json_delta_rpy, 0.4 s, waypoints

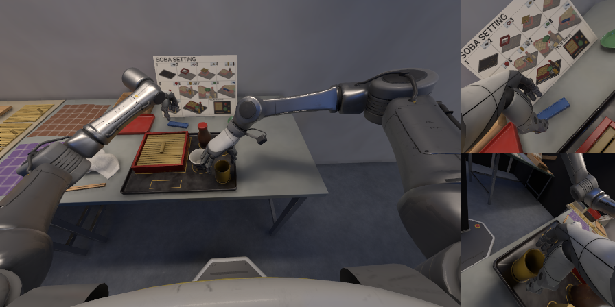R 478 13 904, 0 0 -100, -34 94 0, 78, tips 11 4 134, 25 98 136, 7 98 135, -11 99 132. L 799 249 911, -1 0 -100, -97 26 1, 53, tips 13 -16 134, 25 -86 135, 6 -86 135, -11 -86 131. Base. Head -3 50. Camera 134 -3 1387, 64 -3 -77, -5 -100 0

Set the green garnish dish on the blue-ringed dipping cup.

{"right": {"position": {"x": 19.3, "y": -16.9, "z": 48.7}, "rotation": {"roll": -0.1, "pitch": -0.1, "yaw": -3.7}, "grip": 1.00, "thumb": {"thumb_x": -2.0, "thumb_y": -13.9, "thumb_z": -0.9}, "index": {"index_x": 0.1, "index_y": 13.8, "index_z": -0.9}, "middle": {"middle_x": 0.0, "middle_y": 14.8, "middle_z": 0.1}, "ring": {"ring_x": 0.2, "ring_y": 14.5, "ring_z": -0.9}}, "left": {"position": {"x": -0.2, "y": 0.2, "z": 0.1}, "rotation": {"roll": 0.1, "pitch": 0.0, "yaw": 0.0}, "thumb": {"thumb_x": -0.2, "thumb_y": 0.2, "thumb_z": 0.0}, "index": {"index_x": -0.3, "index_y": 0.7, "index_z": 0.0}, "middle": {"middle_x": 0.0, "middle_y": -0.4, "middle_z": 0.0}, "ring": {"ring_x": 0.0, "ring_y": -0.4, "ring_z": 0.0}}, "head": {"pan": 0.1, "tilt": 0.0}}
